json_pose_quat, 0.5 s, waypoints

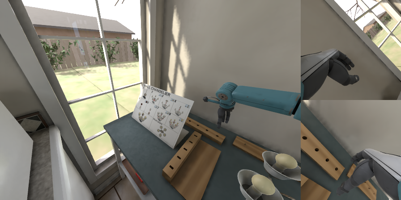R 488 -560 140, -23 9 -97, 36 -92 -17, 93, tips 15 -7 124, 21 101 125, 4 100 125. L 534 472 699, 57 0 -82, -82 0 -57, 30, tips 16 -24 124, 21 -69 125, 4 -69 125. Base. Head -18 28. Camera 195 -29 534, 83 -28 -48, -31 -95 0
{"right": {"position": [0.488, -0.560, 0.140], "rotation": [0.068, -0.973, -0.191, 0.105], "gripper": 0.093, "thumb": [0.015, -0.007, 0.124], "index": [0.021, 0.101, 0.125], "middle": [0.004, 0.100, 0.125]}, "left": {"position": [0.534, 0.472, 0.699], "rotation": [0.212, -0.675, 0.674, -0.213], "gripper": 0.030, "thumb": [0.016, -0.024, 0.124], "index": [0.021, -0.069, 0.125], "middle": [0.004, -0.069, 0.125]}, "base": [0.000, 0.000, 0.000], "head": [-0.319, 0.497]}

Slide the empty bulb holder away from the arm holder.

{"right": {"position": [0.486, -0.579, 0.055], "rotation": [-0.028, -0.966, -0.228, 0.118], "thumb": [0.015, -0.007, 0.125], "middle": [0.004, 0.101, 0.125]}, "left": {"thumb": [0.016, -0.025, 0.124]}, "head": [-0.320, 0.497]}
